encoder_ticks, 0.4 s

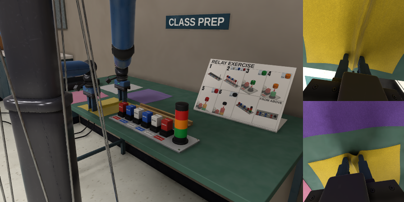R joints -15 26 51 0 -77 56, 556 -88 14, 1 0 -100, -65 -76 0, 26. L joints -29 2 85 0 -87 -12, 398 42 14, 0 0 -100, -65 -76 0, 26. Torso joints 830. Base. Camera -712 -388 436, 94 9 -31, 10 -99 1
1876,2340,2633,2046,1173,2683,26,1723,2067,3014,2048,1063,1913,26,830,0,0,2048

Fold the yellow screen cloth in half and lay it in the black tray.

1879,2344,2623,2051,1176,2679,19,1723,2068,3011,2048,1065,1914,19,830,0,0,2048
